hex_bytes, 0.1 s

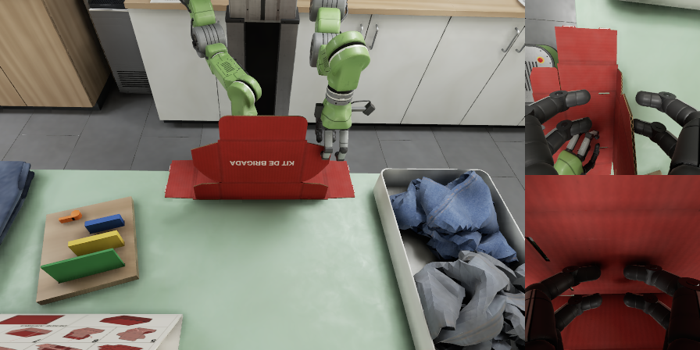R -31 777 609, 2 85 -53, 100 0 3, 24, tips 18 -20 131, 18 20 131, -18 21 131, -18 -21 131. L 186 616 580, 0 99 -14, 3 -14 -99, 48, tips 18 32 130, 18 -32 131, -18 -32 131, -18 30 129. Base. Camera 1590, 2 78 62, 100 -3 0

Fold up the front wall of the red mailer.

800800800800800800ACA7F37EF7FB80080D7FB8008008008008008008249238618008008009E0800800800800800800800800800800800800800800800
